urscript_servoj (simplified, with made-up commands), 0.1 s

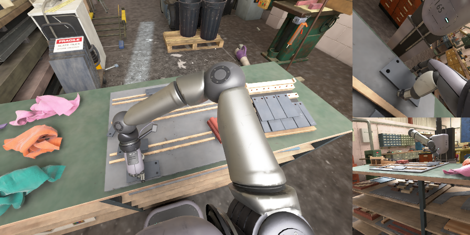R joints 114 9 59 104 -32 -68 -112, 292 64 843, 1 -1 -100, -100 4 -1, 36, tips 12 5 105, 12 72 105, 5 37 57, -8 34 51. Torso joints 688. Base. Head -14 53. Camera 122 -19 1353, 59 -15 -80, -25 -97 0
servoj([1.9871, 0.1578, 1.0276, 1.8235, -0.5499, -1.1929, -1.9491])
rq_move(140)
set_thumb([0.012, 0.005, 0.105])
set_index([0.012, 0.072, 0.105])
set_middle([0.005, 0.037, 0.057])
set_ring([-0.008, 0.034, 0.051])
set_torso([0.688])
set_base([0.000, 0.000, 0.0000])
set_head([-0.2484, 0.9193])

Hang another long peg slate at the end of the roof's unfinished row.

servoj([1.9830, 0.1577, 1.0277, 1.8171, -0.5472, -1.1983, -1.9528])
rq_move(186)
set_thumb([0.013, 0.015, 0.105])
set_index([0.013, 0.058, 0.104])
set_middle([0.005, 0.037, 0.054])
set_ring([-0.008, 0.034, 0.049])
